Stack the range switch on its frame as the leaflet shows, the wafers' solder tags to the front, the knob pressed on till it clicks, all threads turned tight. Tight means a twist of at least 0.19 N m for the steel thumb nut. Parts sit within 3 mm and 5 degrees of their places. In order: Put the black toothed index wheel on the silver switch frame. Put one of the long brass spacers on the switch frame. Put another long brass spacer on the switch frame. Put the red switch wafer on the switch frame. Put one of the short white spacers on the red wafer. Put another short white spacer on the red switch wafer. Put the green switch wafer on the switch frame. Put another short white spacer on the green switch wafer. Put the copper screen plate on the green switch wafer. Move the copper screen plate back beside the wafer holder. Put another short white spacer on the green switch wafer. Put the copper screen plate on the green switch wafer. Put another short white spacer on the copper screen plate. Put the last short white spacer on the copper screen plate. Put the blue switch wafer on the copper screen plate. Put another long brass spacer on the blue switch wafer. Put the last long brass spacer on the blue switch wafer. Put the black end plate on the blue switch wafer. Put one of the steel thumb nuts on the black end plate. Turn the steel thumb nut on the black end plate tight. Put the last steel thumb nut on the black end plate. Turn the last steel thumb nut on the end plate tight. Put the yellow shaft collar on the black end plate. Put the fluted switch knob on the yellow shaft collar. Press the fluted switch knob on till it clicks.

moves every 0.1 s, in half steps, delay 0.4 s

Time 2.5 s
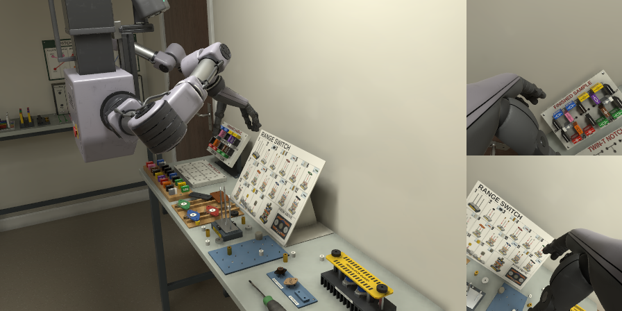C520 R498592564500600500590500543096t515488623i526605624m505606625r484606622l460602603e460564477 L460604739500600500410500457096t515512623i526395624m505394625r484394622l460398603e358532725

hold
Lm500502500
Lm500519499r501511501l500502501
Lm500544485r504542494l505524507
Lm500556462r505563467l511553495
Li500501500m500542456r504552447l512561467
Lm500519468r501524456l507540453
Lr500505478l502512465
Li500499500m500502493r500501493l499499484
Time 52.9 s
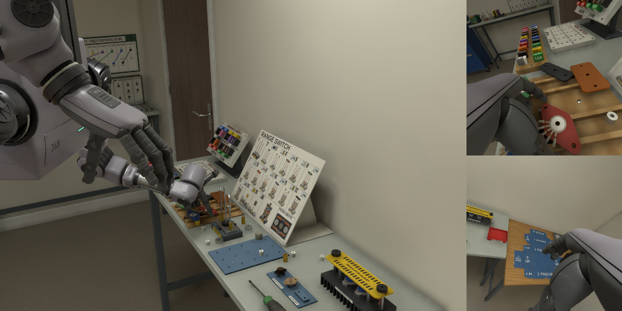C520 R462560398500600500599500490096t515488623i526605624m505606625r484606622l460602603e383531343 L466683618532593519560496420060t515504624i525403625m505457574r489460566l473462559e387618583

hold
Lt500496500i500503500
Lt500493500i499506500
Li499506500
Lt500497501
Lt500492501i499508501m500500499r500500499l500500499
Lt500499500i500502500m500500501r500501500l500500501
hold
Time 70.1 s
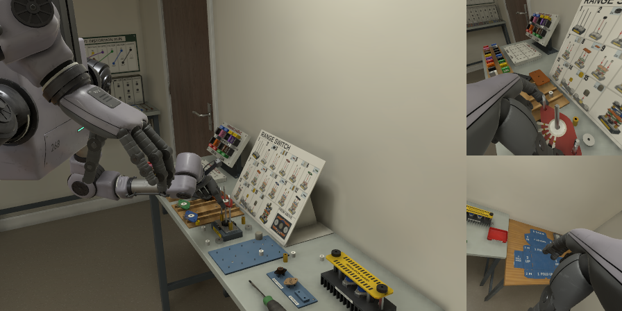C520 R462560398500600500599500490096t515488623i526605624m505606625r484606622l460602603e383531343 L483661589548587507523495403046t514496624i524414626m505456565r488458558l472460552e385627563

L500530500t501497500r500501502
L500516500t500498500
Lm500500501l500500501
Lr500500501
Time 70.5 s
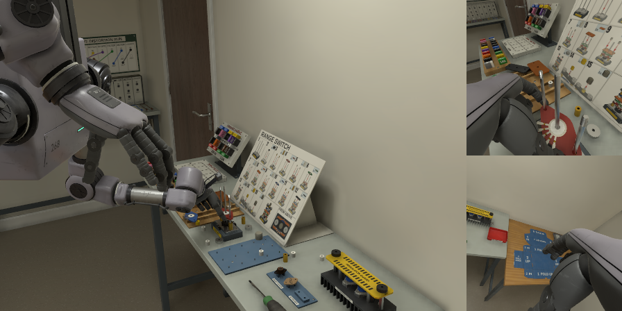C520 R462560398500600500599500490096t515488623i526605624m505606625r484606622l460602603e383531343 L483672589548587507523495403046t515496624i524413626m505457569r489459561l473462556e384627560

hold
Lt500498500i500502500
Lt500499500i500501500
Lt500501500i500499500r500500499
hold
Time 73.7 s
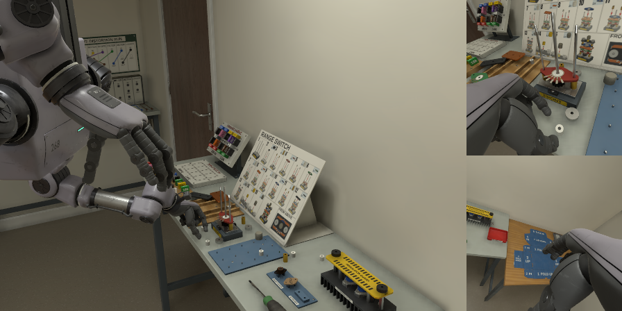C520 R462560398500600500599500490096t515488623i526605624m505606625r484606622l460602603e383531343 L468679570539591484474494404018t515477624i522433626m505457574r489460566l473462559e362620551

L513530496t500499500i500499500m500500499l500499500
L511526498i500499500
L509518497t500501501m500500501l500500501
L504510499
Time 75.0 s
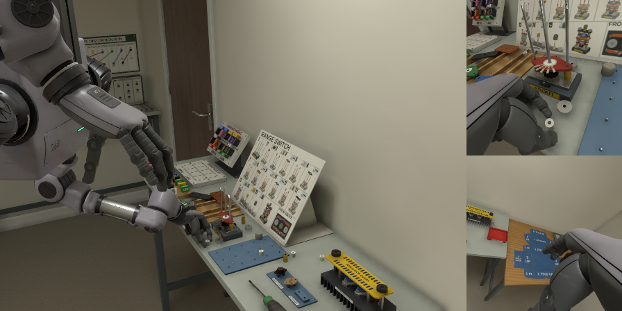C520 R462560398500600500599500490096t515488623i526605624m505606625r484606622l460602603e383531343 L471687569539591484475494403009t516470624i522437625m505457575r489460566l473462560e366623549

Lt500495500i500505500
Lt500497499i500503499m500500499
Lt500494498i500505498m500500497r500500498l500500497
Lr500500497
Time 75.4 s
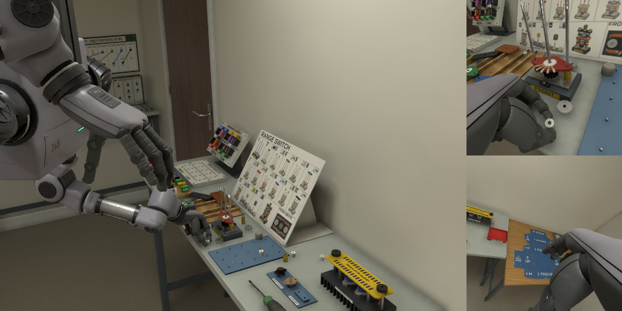C520 R462560398500600500599500490096t515488623i526605624m505606625r484606622l460602603e383531343 L471687569539591484475494403003t515467624i522441626m505457575r489460566l473462560e366623549

Lt500492498i499506498m500500497
Lm500500497r500500497l500500498
Lm500500497r500500497l500500498
Lm500500497l500500498
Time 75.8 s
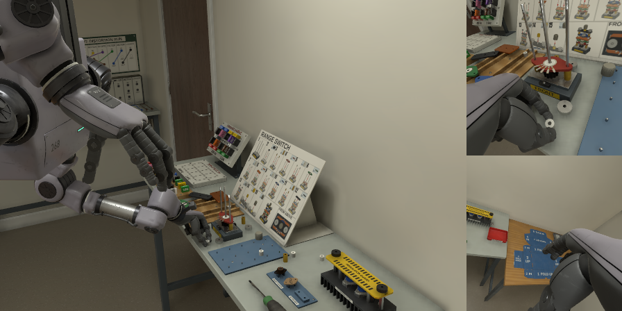C520 R462560398500600500599500490096t515488623i526605624m505606625r484606622l460602603e384531343 L471687569539591484475494403002t515466624i521442625m505457573r489460565l473462558e366623549

L500494500
L500482500m500499498r500499499l500499498
L501462504500498500500t501494499
L502446511500494500500t502495499i500505499l500499500
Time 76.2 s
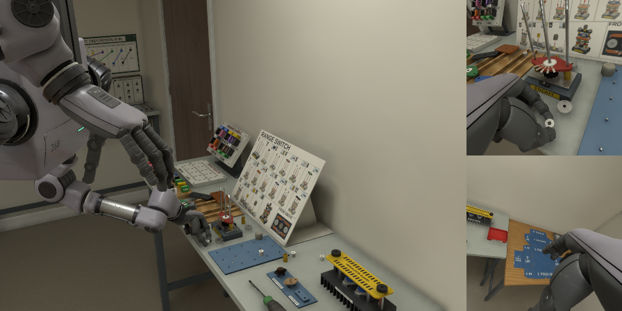C520 R462560398500600500599500490096t515488623i526605624m505606625r484606622l460602603e383531343 L471687569539591484475494403001t515466624i521442625m505456569r489460561l473462556e366623549

L504430521500486503500
L505418531500478503500m500501501r500500501
L506412538500472503500
L507412543500470503500
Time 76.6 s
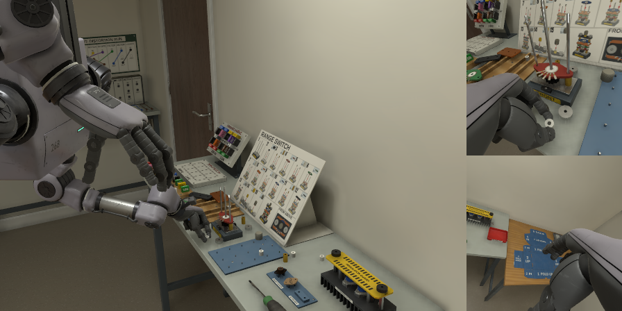C520 R462560398500600500599500490096t515488623i526605624m505606625r484606622l460602603e384531343 L471681569539591485476494403002t514465625i521442626m505456567r488459560l473461554e366623549

L513414548501470501500
L520418553501468501500
L527432557503468500500t501494498i500507497
L535452558501470499500t501493498m500500499r500500499
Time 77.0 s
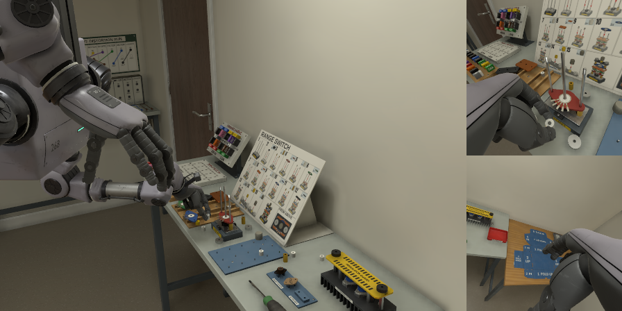C520 R462560398500600500599500490096t515488623i526605624m505606625r484606622l460602603e384531343 L472664577539592491492493401001t515465625i521442626m505456568r488459560l473461554e368623556

L537472551501476499500t501494498i500506498
L531488539501482499500i500505499
L521500522501488499500
Lt501495499m500500501r500500501
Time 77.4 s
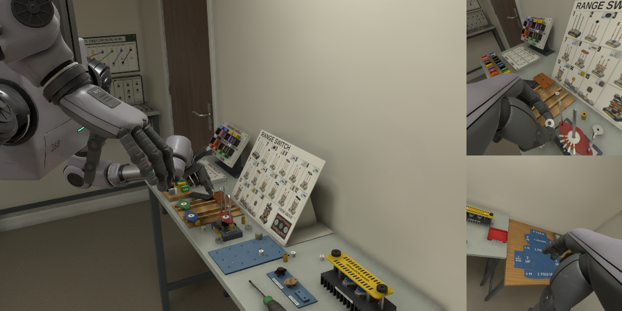C520 R462560398500600500599500490096t515488623i526605624m505606625r484606622l460602603e384531343 L476649588540592500515494401001t515466625i521443626m505457568r488459560l473461554e380622571

hold
hold
hold
L500502500501500499500
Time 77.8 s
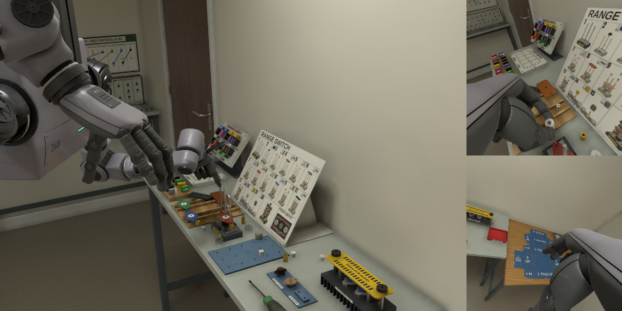C520 R462560398500600500599500490096t515488623i526605624m505606625r484606622l460602603e384531343 L482646595541591506526494404001t515465624i521442626m505457567r488459560l473461554e390621579

L500504500504500499500
L499504499504500499500
L500504500504500499500
L499510501
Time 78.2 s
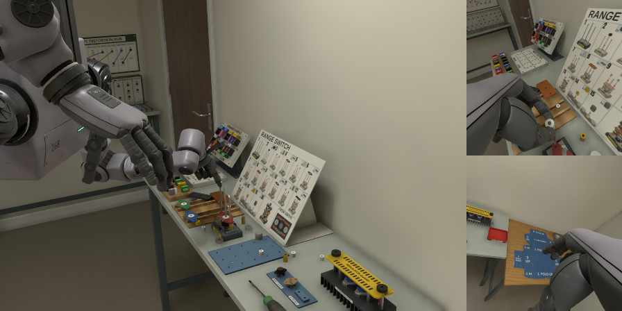C520 R462560398500600500599500490096t515488623i526605624m505606625r484606622l460602603e383531343 L482646595541591506526495404001t515466625i521442626m505456568r488459560l473461554e390621579

L500518500
L500532500
L500546500
L499560499
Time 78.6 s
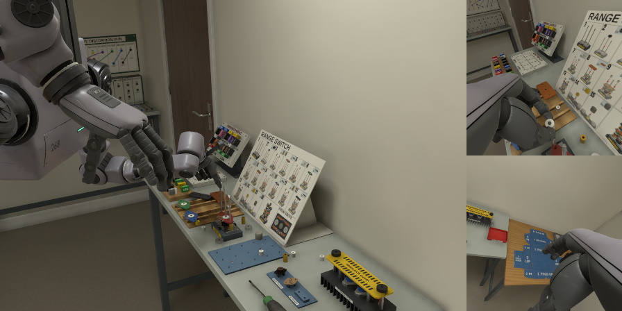C520 R462560398500600500599500490096t515488623i526605624m505606625r484606622l460602603e383531343 L482647595542590509526497403001t515466625i521442626m505456568r488459560l473461554e390622577

L499568499
L500570500
L500564500
L500546500
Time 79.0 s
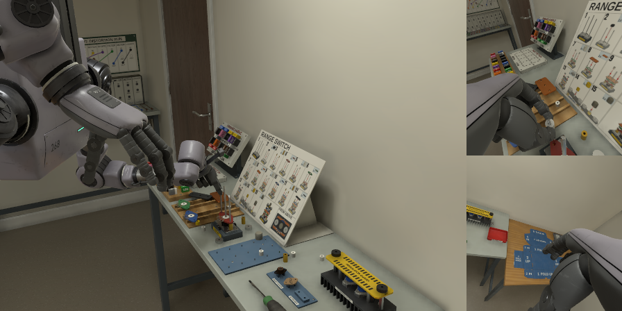C520 R462560398500600500599500490096t515488623i526605624m505606625r484606622l460602603e383531343 L482655595542590509526497403001t515466625i521442626m505456568r488459560l473461554e388624573

L500530500
L500516500
hold
hold
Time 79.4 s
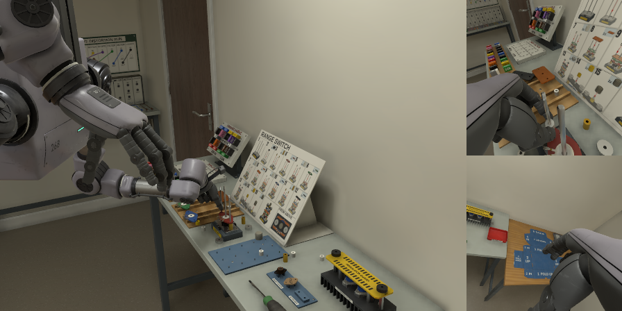C520 R462560398500600500599500490096t515488623i526605624m505606625r484606622l460602603e383531343 L482669595542590509526497403001t515466625i521442626m505456568r488459560l473461554e387626567

hold
Lt501496499i500505498
Lt500499500i500502500
Lt500501500i500499500
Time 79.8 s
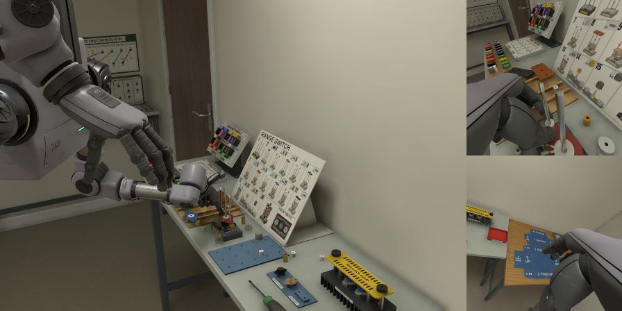C520 R462560398500600500599500490096t515488623i526605624m505606625r484606622l460602603e384531343 L482672595542590509526497403001t515465625i521442626m505456568r488459560l473461554e387626566

hold
Lt500502500i500499500
Li500499500
Lt499505500i500497499
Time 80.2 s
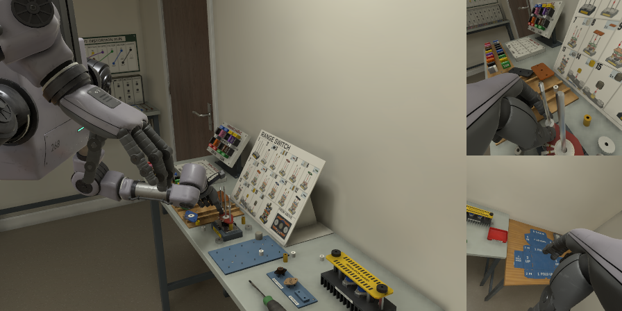C520 R462560398500600500599500490096t515488623i526605624m505606625r484606622l460602603e384531343 L482672595542590509526497403001t516465625i521442626m505456568r488459560l473461554e387626566

Lt499509500i500494499m500500502r500500502l500501502
Lt499509500i500495499m500500504r500501503l500501503
Lt499508500i500497500m500500505r500501504l500501504
L499498499t499505500m500500504r500501503
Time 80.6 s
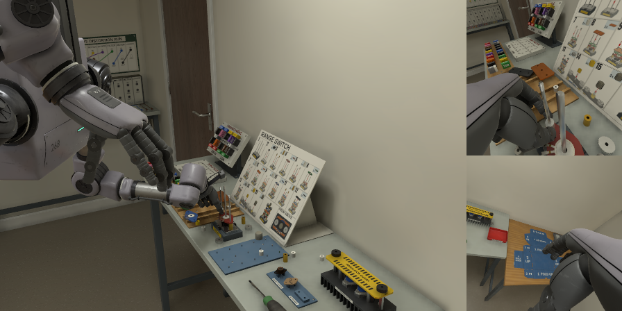C520 R462560398500600500599500490096t515488623i526605624m505606625r484606622l460602603e384531343 L482672595542590509526497403003t516466624i522440627m505456568r488459560l473461554e387626566

L493486498i500501500r500500502
L486470497t500500501l500500501
L478448488500502500500t500497500m500500501r500500501
L471436475499506501500t501496500
